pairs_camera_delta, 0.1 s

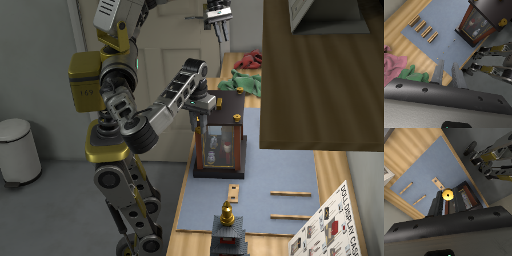R 22 1 1627, 6 85 52, -85 -23 48, 23. L 131 -372 2110, 24 97 7, -92 26 -29, 20. Base. Camera 1186, -6 -84 -54

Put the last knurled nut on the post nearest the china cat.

R: position x=-3 y=-27 z=+16 rotation rx=+0.0 ry=-8.1 rz=-5.1 grip=-23 | L: position x=+0 y=+0 z=+0
